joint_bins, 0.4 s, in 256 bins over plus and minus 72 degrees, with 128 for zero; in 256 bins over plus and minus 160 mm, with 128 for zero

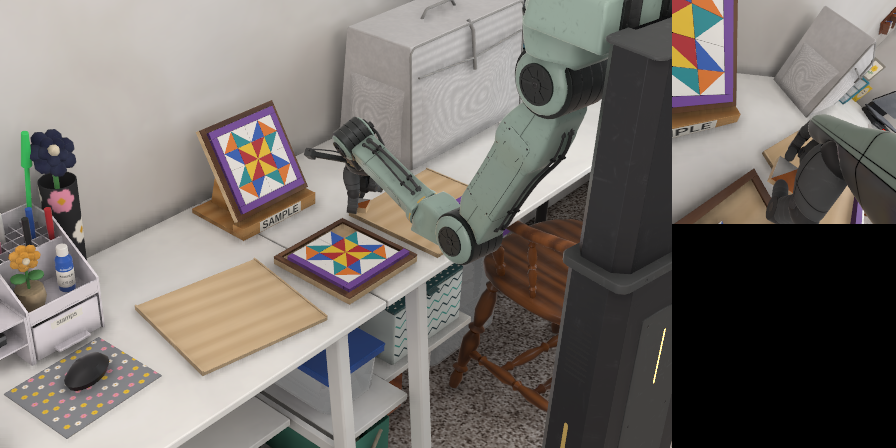R joints 0 19 87 -30 -83 53, 672 -95 65, 1 0 -100, 56 -83 1, 20, tips 22 29 129, 23 82 131, 8 54 76, -14 52 68. Torso joints 624. Base. Camera -896 1241 1283, 66 -54 -53, -63 -78 1

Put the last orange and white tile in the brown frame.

114 135 114 116 105 175 11 128 128 128 128 128 128 128 128 128 128 128 128 128 128 128 128
